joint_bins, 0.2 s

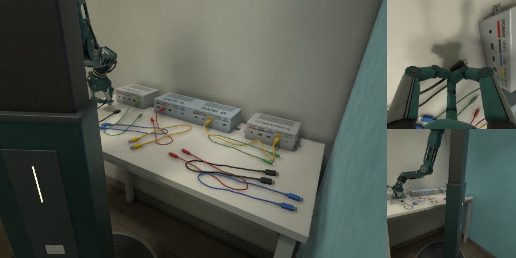R joints 0 9 72 34 -72 68, 495 35 44, 33 -14 -93, 10 -98 18, 2, tips 0 -11 137, 5 3 133, -9 5 136. Torso joints 840. Base. Camera -635 -320 454, 90 -5 -43, -3 -100 5

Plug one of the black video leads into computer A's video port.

128 128 136 127 121 132 0 128 128 128 128 128 128 128 128 128 128 128 128 128
